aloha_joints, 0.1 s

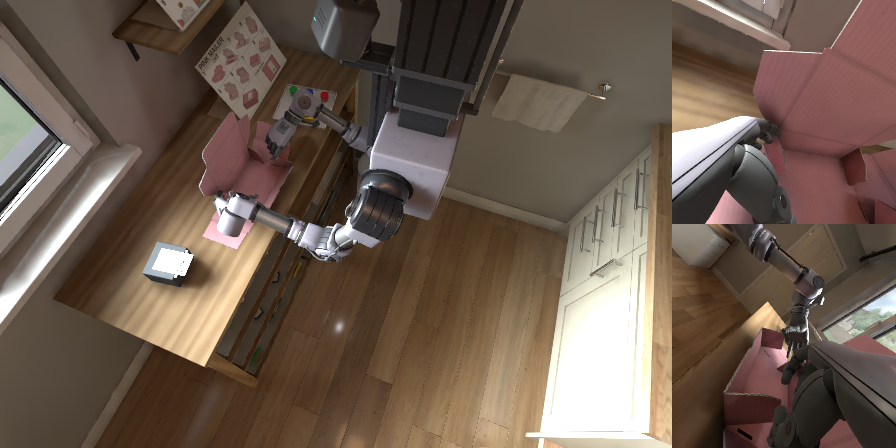R joints 10 2 109 49 -89 -72, 502 -130 98, 32 21 -92, 13 96 26, 15, tips 15 25 108, 23 68 109, 5 43 74, -11 40 66, -27 38 59. L joints 16 -6 92 33 -73 33, 567 73 83, -9 -83 -55, -95 -9 29, 96, tips 15 26 116, 27 -119 116, 5 -120 117, -17 -120 113, -43 -114 94. Torso joints 659. Base. Camera -33 661 1286, 17 -43 -88, -94 -33 -2
[0.283, -0.104, 1.600, 0.584, -1.282, 0.568, 1.00, 0.015, 0.026, 0.116, 0.027, -0.119, 0.116, 0.005, -0.120, 0.117, -0.017, -0.120, 0.113, -0.043, -0.114, 0.094, 0.180, 0.031, 1.908, 0.863, -1.557, -1.256, 0.16, 0.015, 0.025, 0.108, 0.023, 0.068, 0.109, 0.005, 0.043, 0.074, -0.011, 0.040, 0.066, -0.027, 0.038, 0.059, 0.659, 0.000, 0.000, 0.000]

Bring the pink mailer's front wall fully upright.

[0.285, -0.101, 1.582, 0.577, -1.305, 0.596, 1.00, 0.015, 0.027, 0.116, 0.027, -0.122, 0.115, 0.005, -0.118, 0.118, -0.018, -0.120, 0.113, -0.043, -0.114, 0.094, 0.181, 0.025, 1.907, 0.858, -1.559, -1.257, 0.16, 0.015, 0.025, 0.108, 0.023, 0.068, 0.109, 0.005, 0.043, 0.075, -0.012, 0.040, 0.065, -0.027, 0.037, 0.059, 0.658, 0.000, 0.000, 0.000]
